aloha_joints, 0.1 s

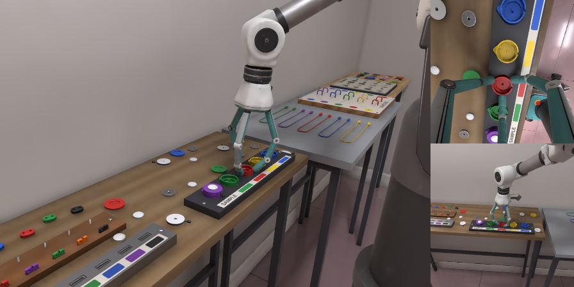R joints 66 70 -104 102 -110 55 62, 381 -345 28, 4 1 -100, -92 38 -3, 34, tips 0 -23 199, 20 12 199, -20 12 199. Torso joints 508. Base. Camera 21 338 374, 51 -78 -35, -82 -56 6
[1.148, 1.226, -1.808, 1.788, -1.916, 0.955, 1.081, 0.20, 0.000, -0.023, 0.199, 0.020, 0.012, 0.199, -0.020, 0.012, 0.199, 0.508, 0.000, 0.000, 0.000]

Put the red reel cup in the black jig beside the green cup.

[1.151, 1.229, -1.806, 1.793, -1.915, 0.959, 1.081, 0.19, 0.000, -0.024, 0.199, 0.021, 0.012, 0.200, -0.021, 0.012, 0.200, 0.508, 0.000, 0.000, 0.000]
